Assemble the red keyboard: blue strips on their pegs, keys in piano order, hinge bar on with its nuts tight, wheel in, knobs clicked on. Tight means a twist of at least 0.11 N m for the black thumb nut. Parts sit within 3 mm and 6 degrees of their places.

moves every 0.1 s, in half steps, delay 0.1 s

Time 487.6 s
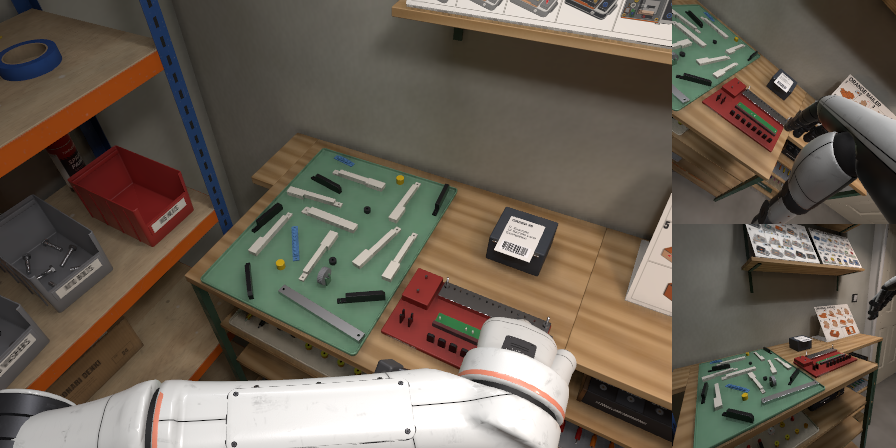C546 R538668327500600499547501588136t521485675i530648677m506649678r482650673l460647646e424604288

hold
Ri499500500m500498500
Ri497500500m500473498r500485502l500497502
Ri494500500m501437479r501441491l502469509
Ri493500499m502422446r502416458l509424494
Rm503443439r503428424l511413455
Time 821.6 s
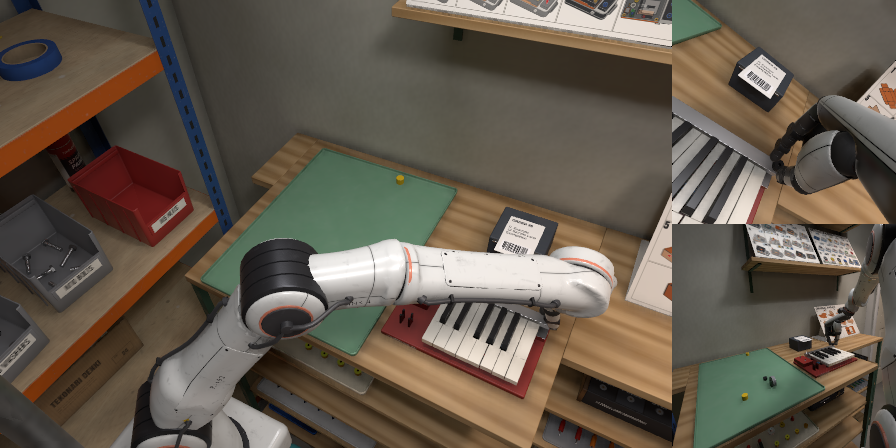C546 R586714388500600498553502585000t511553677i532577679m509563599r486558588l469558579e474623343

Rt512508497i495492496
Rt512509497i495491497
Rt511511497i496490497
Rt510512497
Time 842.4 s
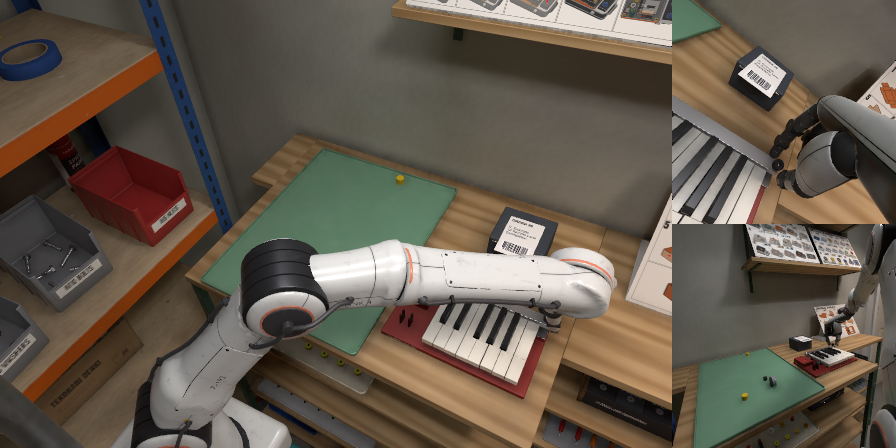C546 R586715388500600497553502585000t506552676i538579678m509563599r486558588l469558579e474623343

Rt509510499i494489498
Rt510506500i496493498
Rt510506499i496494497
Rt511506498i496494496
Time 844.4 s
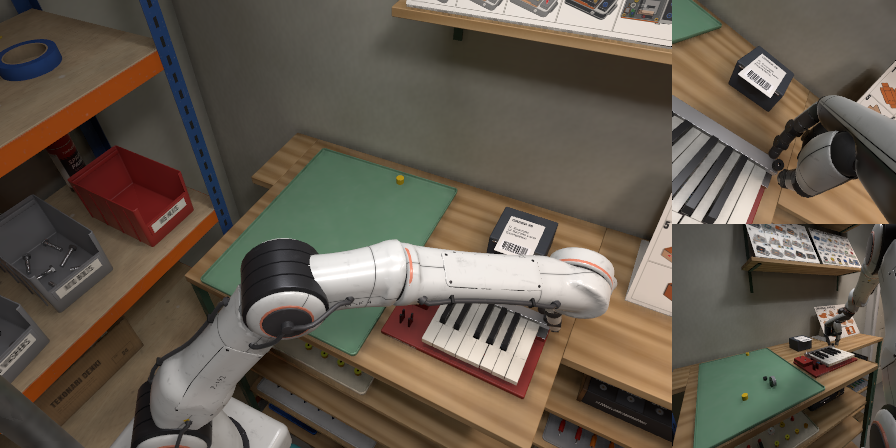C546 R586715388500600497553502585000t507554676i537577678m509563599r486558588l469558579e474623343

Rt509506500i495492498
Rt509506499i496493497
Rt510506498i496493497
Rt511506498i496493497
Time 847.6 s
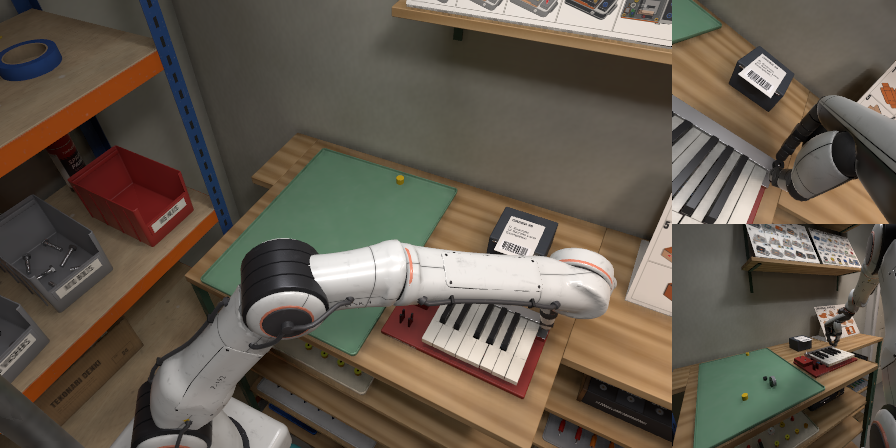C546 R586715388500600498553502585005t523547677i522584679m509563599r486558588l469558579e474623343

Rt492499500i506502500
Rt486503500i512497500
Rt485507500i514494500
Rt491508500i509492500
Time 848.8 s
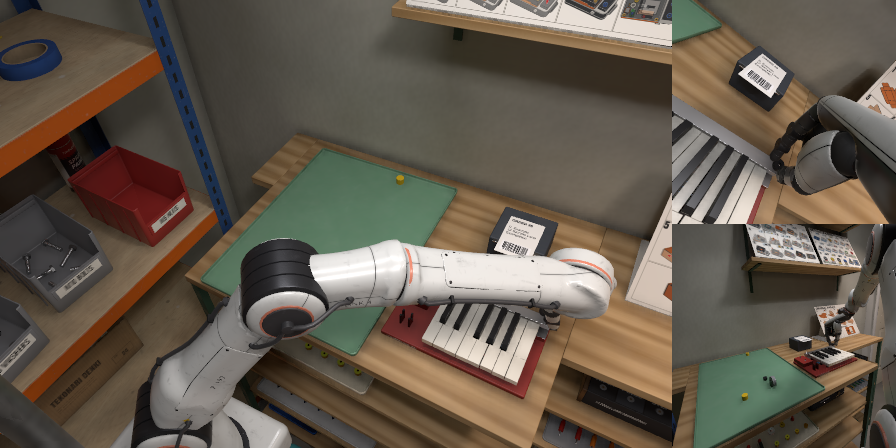C546 R586715388500600498553502585000t510553676i531578679m509563599r486558588l469558579e474623343

Rt513507497i495492496
Rt513509497i495492496
Rt513510497
Ri498490497
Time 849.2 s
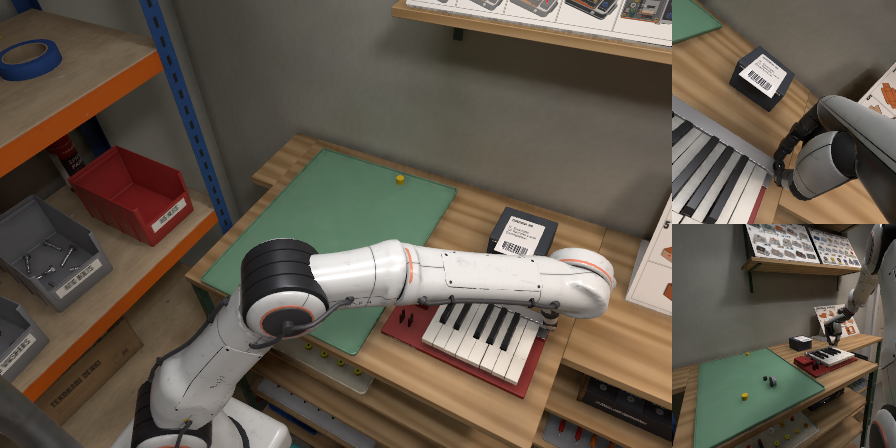C546 R586715388500600498553502585001t515550676i525581678m509563599r486558588l469558579e474623343

Rt508509498i500491498
Rt506502499i499498499
Rt506495500i499504500
Rt505495500i498505500
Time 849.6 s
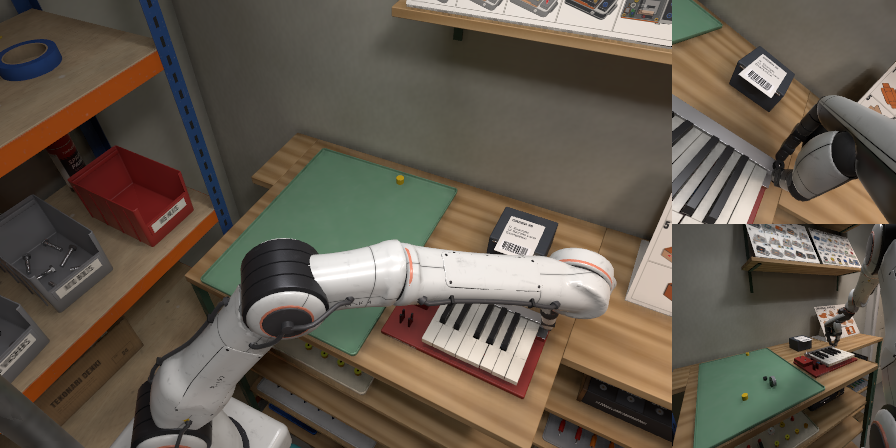C546 R586715388500600498553502585003t519548676i523582679m509563599r486558588l469558579e474623343

hold
Rt499499500i500502500
hold
Rt501500500i499500500
Rt500501500i500501500m500499502r500500501
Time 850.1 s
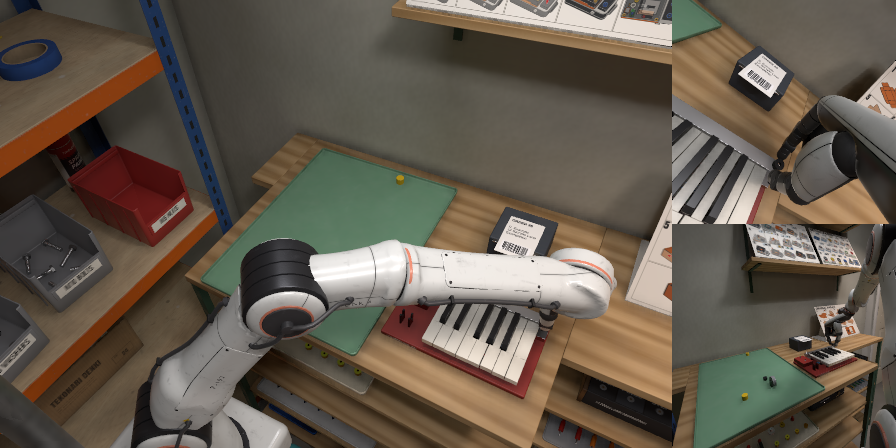C546 R586715388500600497553502585009t523544676i522587679m509563599r486558588l469558579e474623343

Rt499501500i500501499m499498506r500499504l500500502
Ri500501499r500498504
Rt499503500i501494499r500499504l501497505
Rt499504500i500496500m500500501r500500502
Ri500496500
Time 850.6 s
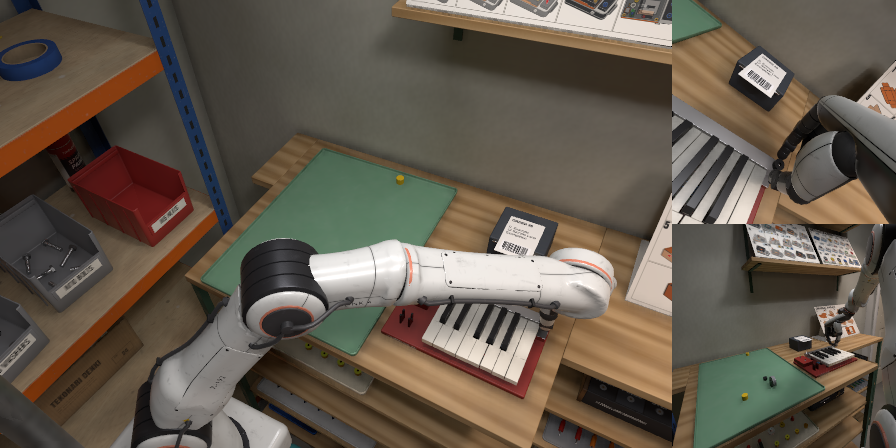C546 R586715388500600497553502585005t522546676i523585678m509562605r486556593l469556583e474623343

Rt500499500i499500500
Rt500503499i500496499m500500499r500501499l500500499
Rt501507498i501492498m500500496r500500496l501501496
Rt501510498i502490497m500500495
Rm500500495r500500496l501501496
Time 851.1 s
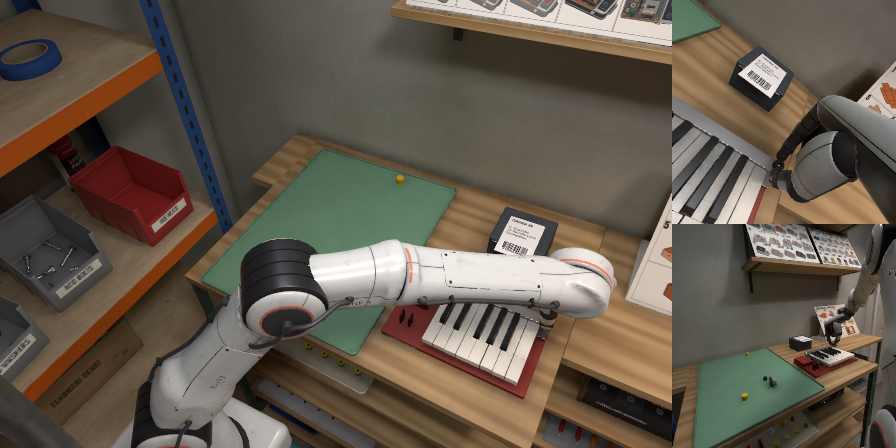C546 R586715388500600497553502585003t521548676i523583678m509562601r486557590l470556581e474623343

Rt501510498i502490497m500500495r500500496l501501496
Rm500500496r500500496
Rm500500496r500501496l500501497
Rm500500496r500501496l500501497
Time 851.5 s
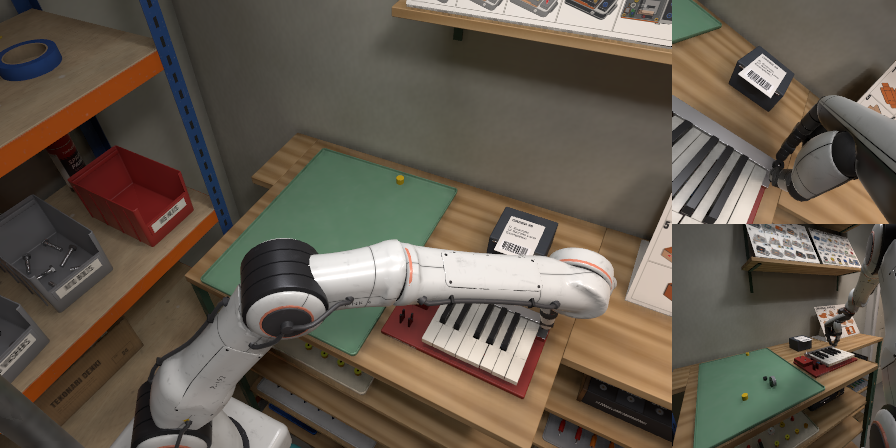C546 R586715388500600497553502585003t522548677i523583678m509562597r486557586l470557577e474623343

hold
Rt501509497m500500496r500501496l500501497
Rm500500496l500501497
hold
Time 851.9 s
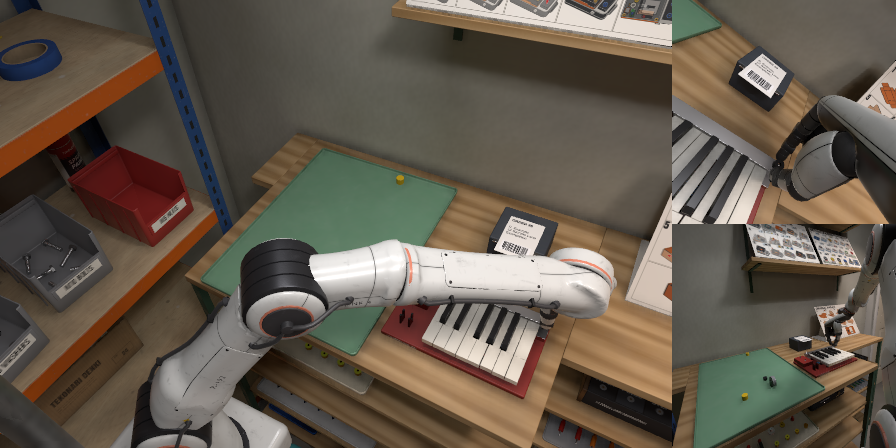C546 R586715388500600497553502585003t522548676i523583678m509562592r486558581l469559574e474623343

Rm500501497r499502498
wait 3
Rt501508498i501492498m500500501r500500501l500500501
Rt500498500i500502500m500500503r500499502l500499502
Rt499495500i501505500m500499504r500499503l501499503
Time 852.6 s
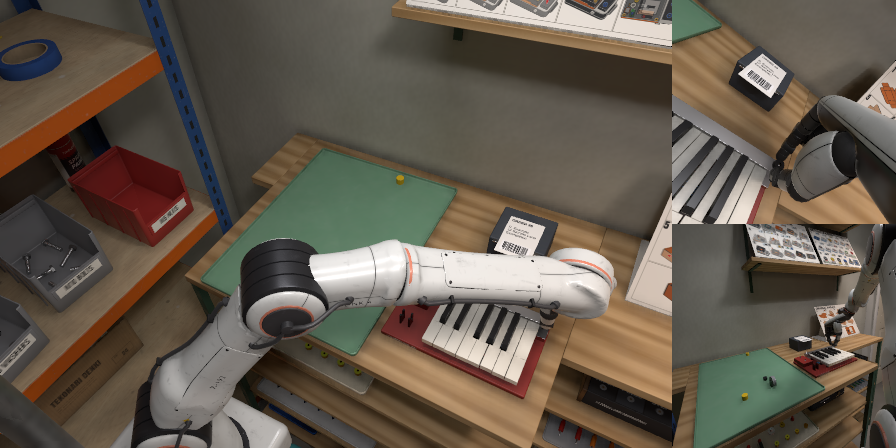C546 R586715388500600497553502585004t522548676i523583678m509563590r486559581l469559573e474623343

Rt495496500i505503500m500499504r500499504l501499503
Rt489501500i510499500m500500504l501500503
Rt486506500i513494500r500500503
Rt488508500i511493500m500500502r500500502l501500502
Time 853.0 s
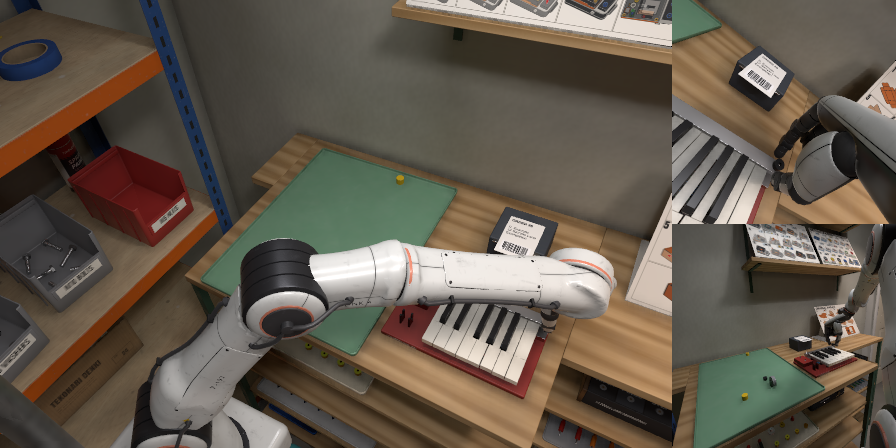C546 R586715388500600497553502585005t511547676i533584678m509563595r486558585l469558577e474623343

Rt496509499i504492499m500500502
Rt504510499i497491498r500499501
Rt509511499i494489497m500500502r500500501l500500501
Rt510506500i495493498r500500501
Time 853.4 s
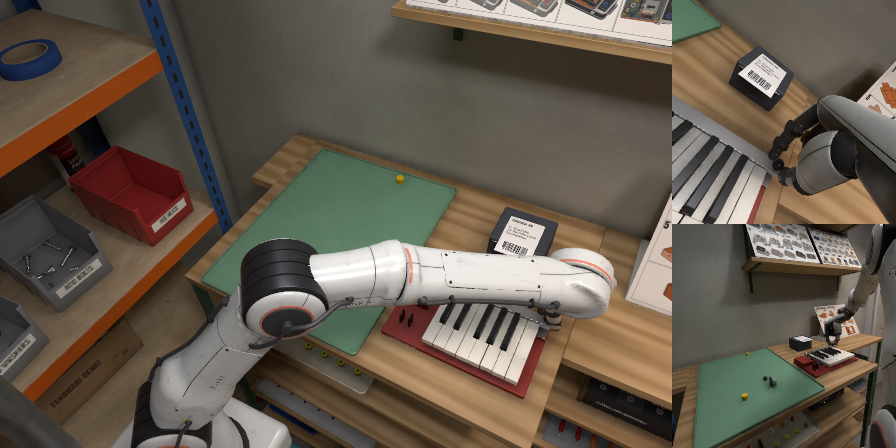C546 R586715388500600497553502585000t508555676i536575678m509563597r486558587l470558578e474623343

Rr500500501
Rt510505499i496495498
Rt511505498i495495497r500500501
Rt513506498i495495497m500500501l501499501
Rt514506498i494494497
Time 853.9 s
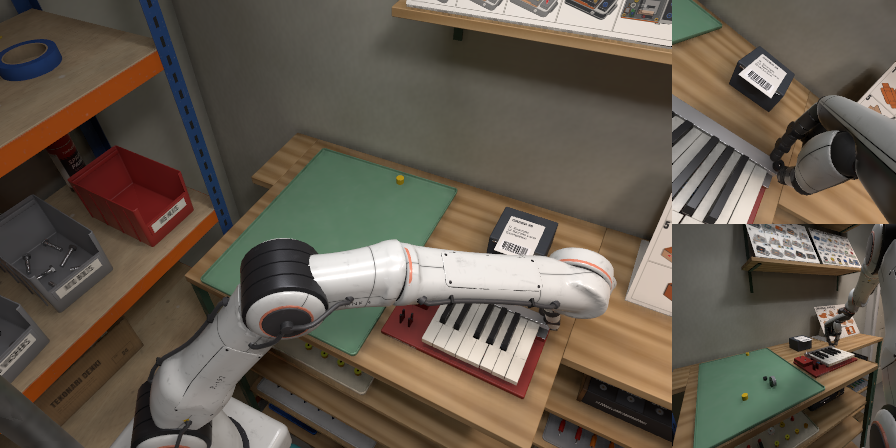C546 R586715388500600498553502585000t509553676i531578678m509563598r486558588l469558579e474623344

Rt515507498i494493497
Rt516508498i495492497
Ri497491497
Rt511496501i498502500
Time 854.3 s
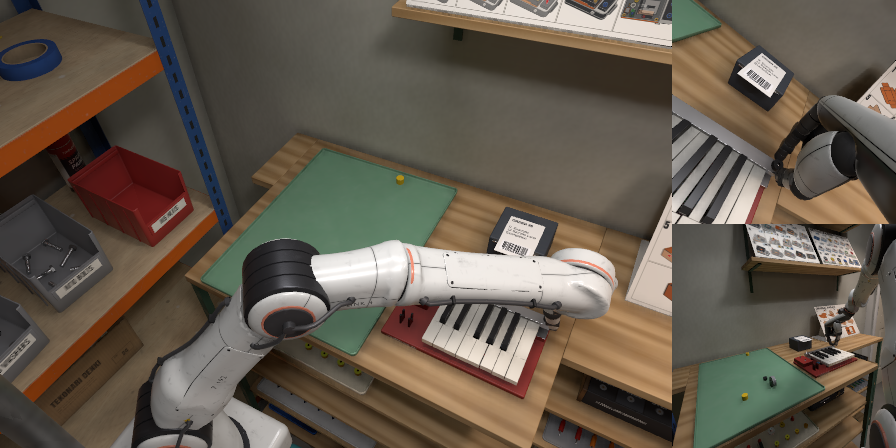C546 R587715388500600497553502585000t513552676i524581678m509563599r486558588l470557580e474623343

Rt510494501i498504500
Rt508494500i499505500
Rt499496500i502503500
Rt491499500i508501500
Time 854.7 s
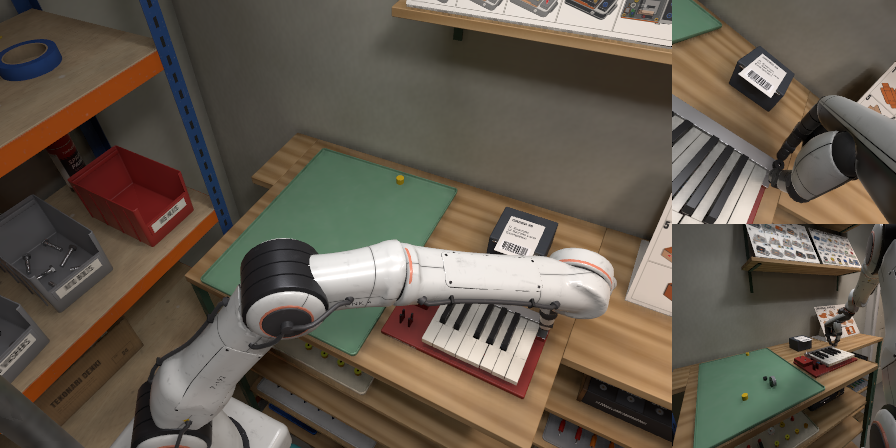C546 R586715388500600497553502585008t523545676i522585678m509563599r486558588l470557580e474623343

Rt485504500i513496500
Rt485508500i514493500
Rt492509499i508492499
Rt501510499i501491498
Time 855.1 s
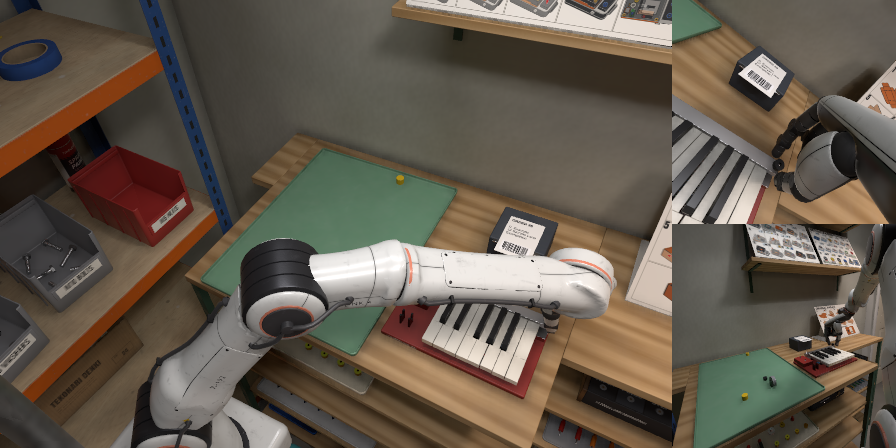C546 R586715388500600497553502585002t507549677i537581679m509563599r486558588l470557580e474623343

Rt508511499i495489498
Rt509510499i494489497
Rt509506500i496494499
Rt509505499i496495498
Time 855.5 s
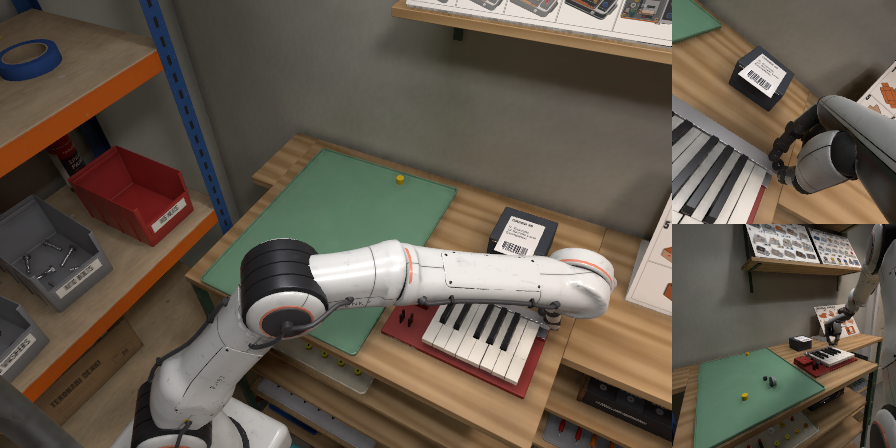C546 R586715388500600498553502585000t509555677i535575678m509563599r486558588l470557580e474623343

Rt510505499
Rt511505498i495495497
Rt513506498i495495497
Rt514506498i494495497
Rt515507498i495494497
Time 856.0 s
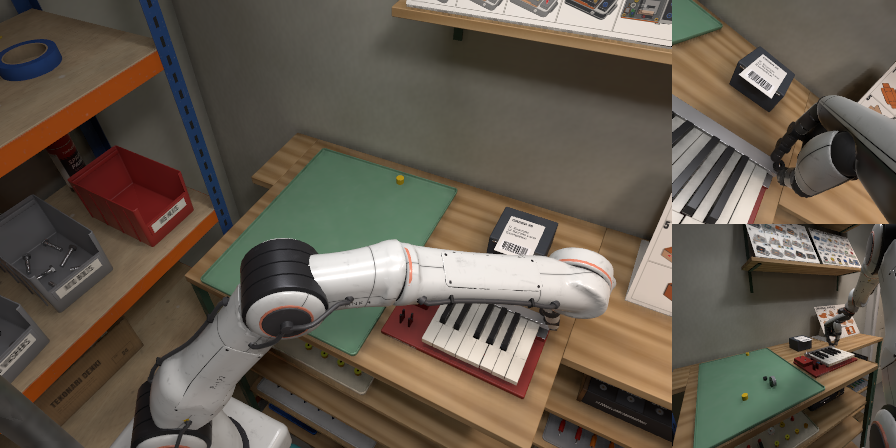C546 R586715388500600498553502585000t509552676i530578678m509563599r486558588l470557580e474623344

Rt515508498i495493497
Rt515509498i497493497
Rt511506499i499494498
Rt507498500i500501499
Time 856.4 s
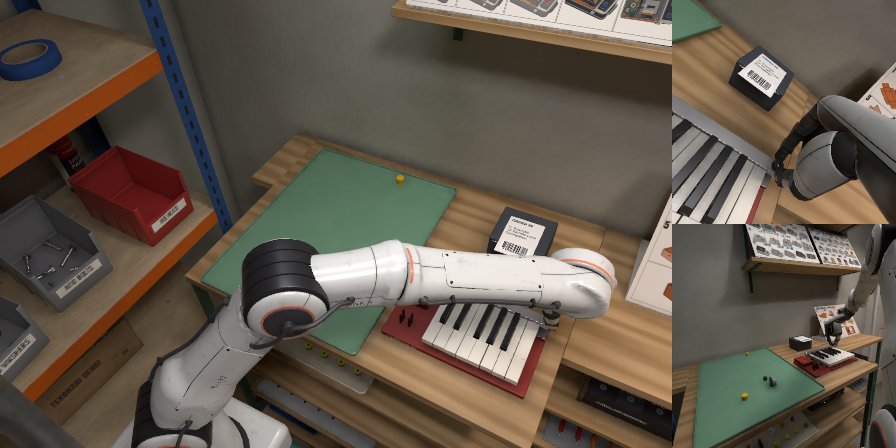C546 R587715388500600497553502585000t515552676i524581678m509563599r486558588l470557580e474623343

Rt506492501i500506500
hold
hold
hold
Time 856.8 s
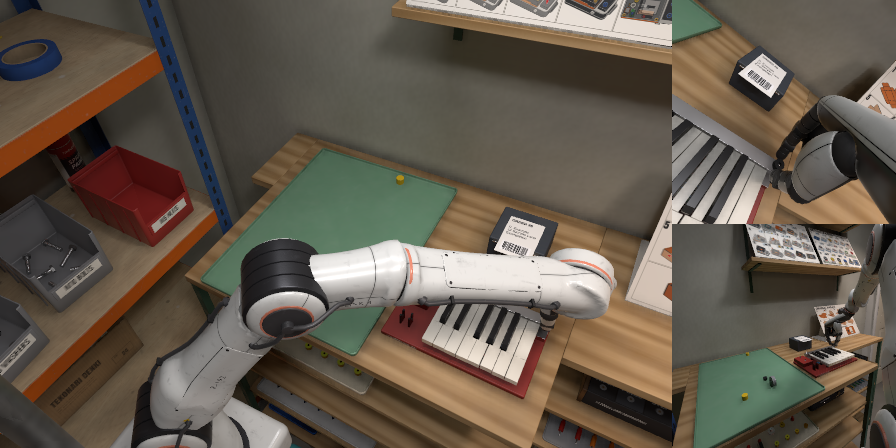C546 R586715388500600497553502585009t520545676i524587678m509563599r486558588l470557580e474623343

Rt501499500
Rt500501500
Ri498501500m500500503r500500502l500500501
Rt500501500r500498504l500498504
Rm499500503
R498488498m499500503r500500503l501499503
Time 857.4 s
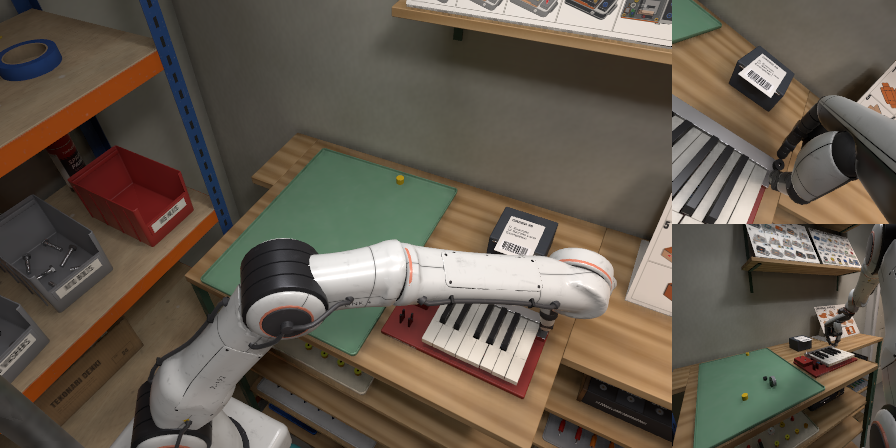C546 R586715388500600497553502585009t521545676i522588678m509563602r486557591l470556582e474623343

R498466498r500501502
R498452500m500500502
R496454501m500499502
R496466501
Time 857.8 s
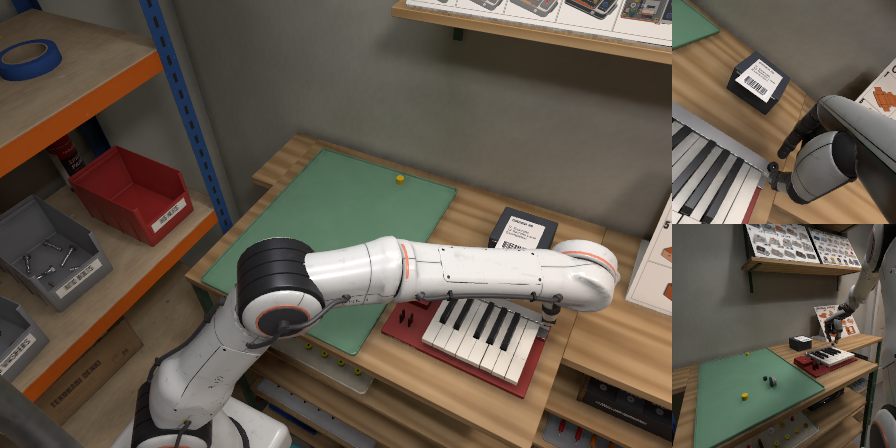C546 R586708388500600498553502585009t521545676i522588678m509562604r486557594l470555584e472622343

R498482498
R498494500
hold
hold
